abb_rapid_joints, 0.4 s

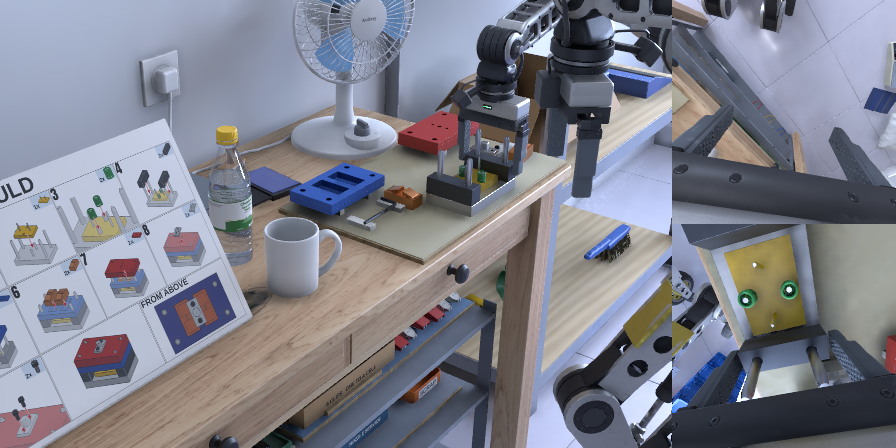R joints 93 82 -107 129 -99 79 -1, 312 -318 56, 0 0 -100, 75 -66 0, 98. L joints -24 131 46 119 129 -84 52, 339 220 282, 0 0 -100, 0 100 0, 110. Torso joints 333. Base. Camera 668 1279 754, -5 -89 -46, -100 5 0
T_ROB_R: MoveAbsJ [93.2,82.1,-107.4,129.4,-98.8,78.9,-0.8], vmax, fine, tool0;
T_ROB_R: g_MoveTo 97.9;
T_ROB_L: MoveAbsJ [-24.4,131.4,46.3,118.9,129.1,-83.7,51.8], vmax, fine, tool0;
T_ROB_L: g_MoveTo 110.0;
Set_torso [333.1];
Set_base [0.0,0.0,0.0];

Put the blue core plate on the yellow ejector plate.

T_ROB_R: MoveAbsJ [99.2,82.5,-100.0,130.0,-89.7,88.7,-1.4], vmax, fine, tool0;
T_ROB_R: g_MoveTo 105.9;
Set_base [-0.1,0.1,0.0];
